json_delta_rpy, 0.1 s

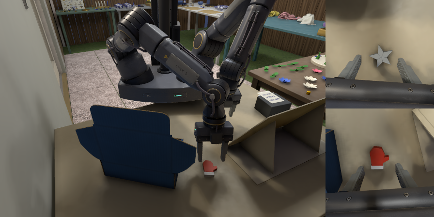R 536 156 686, 21 1 -98, -2 100 1, 65. L 288 243 685, -17 0 -99, -4 100 0, 75. Base. Camera 995 13 1186, -83 -2 -55, -1 100 -2

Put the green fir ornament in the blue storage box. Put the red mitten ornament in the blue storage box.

{"right": {"position": {"x": 0.5, "y": 0.1, "z": -10.9}, "rotation": {"roll": -0.3, "pitch": 0.0, "yaw": -1.3}}, "left": {"position": {"x": 0.6, "y": 0.1, "z": -11.0}}}
